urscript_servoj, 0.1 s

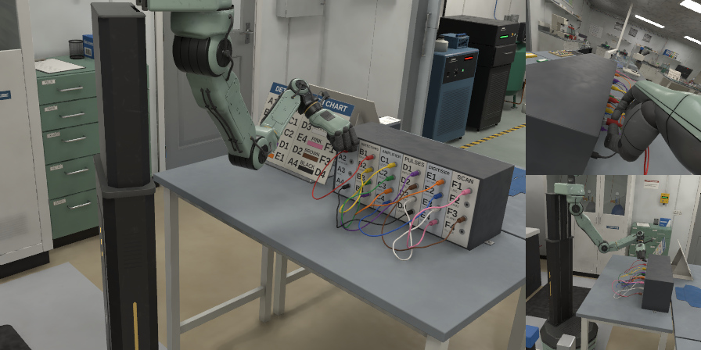R joints -43 31 84 -60 -112 96, 625 249 172, 37 -15 -92, 26 -93 25, 1, tips 22 41 129, 25 66 131, 8 54 75, -13 52 67. Torso joints 708. Base. Camera -266 -1411 831, 32 87 -37, 95 -32 4
servoj([-0.7578, 0.5473, 1.4630, -1.0408, -1.9582, 1.6779])
rq_move(254)
set_thumb([0.022, 0.041, 0.129])
set_index([0.025, 0.066, 0.131])
set_middle([0.008, 0.054, 0.075])
set_ring([-0.013, 0.052, 0.067])
set_torso([0.708])
set_base([0.000, 0.000, 0.0000])

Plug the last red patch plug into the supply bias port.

servoj([-0.7552, 0.5613, 1.4380, -1.0354, -1.9491, 1.6850])
rq_move(255)
set_thumb([0.024, 0.056, 0.121])
set_index([0.028, 0.051, 0.121])
set_base([0.000, 0.000, 0.0006])
